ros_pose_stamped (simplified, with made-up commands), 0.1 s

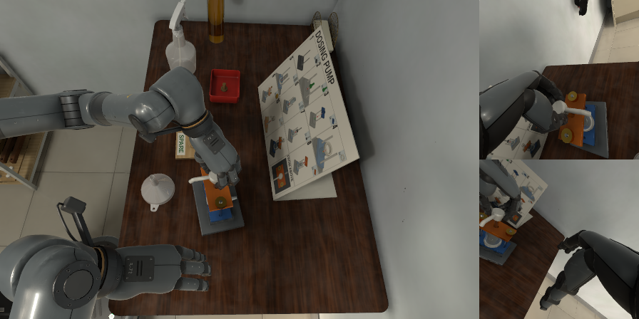R 484 -126 283, 5 -2 -100, 98 -18 6, 96, tips 17 -13 122, 29 103 124, 6 107 125, -18 107 121. L 607 56 208, -2 1 -100, -57 82 2, 25, tips 14 -26 123, 25 -66 125, 6 -69 125, -14 -58 121. Camera 555 -217 844, 17 42 -89, 96 -27 5
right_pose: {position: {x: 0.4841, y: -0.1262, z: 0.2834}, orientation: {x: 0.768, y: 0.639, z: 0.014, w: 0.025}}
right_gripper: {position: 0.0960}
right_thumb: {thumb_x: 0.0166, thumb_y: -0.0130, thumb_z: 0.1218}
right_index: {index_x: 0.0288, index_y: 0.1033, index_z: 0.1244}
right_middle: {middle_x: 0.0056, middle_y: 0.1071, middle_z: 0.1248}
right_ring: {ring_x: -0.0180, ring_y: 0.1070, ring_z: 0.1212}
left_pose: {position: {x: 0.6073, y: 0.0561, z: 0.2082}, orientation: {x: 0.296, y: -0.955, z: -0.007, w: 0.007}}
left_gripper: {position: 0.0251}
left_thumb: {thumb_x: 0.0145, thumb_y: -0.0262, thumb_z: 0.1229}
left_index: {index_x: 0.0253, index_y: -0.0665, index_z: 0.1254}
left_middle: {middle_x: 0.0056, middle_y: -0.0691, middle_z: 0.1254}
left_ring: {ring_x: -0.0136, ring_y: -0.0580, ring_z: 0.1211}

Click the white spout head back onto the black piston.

right_pose: {position: {x: 0.4841, y: -0.1260, z: 0.2832}, orientation: {x: 0.768, y: 0.639, z: 0.014, w: 0.025}}
right_thumb: {thumb_x: 0.0168, thumb_y: -0.0127, thumb_z: 0.1219}
right_index: {index_x: 0.0290, index_y: 0.1062, index_z: 0.1232}
right_middle: {middle_x: 0.0056, middle_y: 0.1069, middle_z: 0.1247}
right_ring: {ring_x: -0.0182, ring_y: 0.1069, ring_z: 0.1212}
left_pose: {position: {x: 0.6071, y: 0.0570, z: 0.2074}, orientation: {x: 0.296, y: -0.955, z: -0.008, w: 0.007}}
left_gripper: {position: 0.0261}
left_thumb: {thumb_x: 0.0145, thumb_y: -0.0258, thumb_z: 0.1227}
left_index: {index_x: 0.0253, index_y: -0.0673, index_z: 0.1253}
left_middle: {middle_x: 0.0056, middle_y: -0.0700, middle_z: 0.1253}
left_ring: {ring_x: -0.0136, ring_y: -0.0600, ring_z: 0.1211}
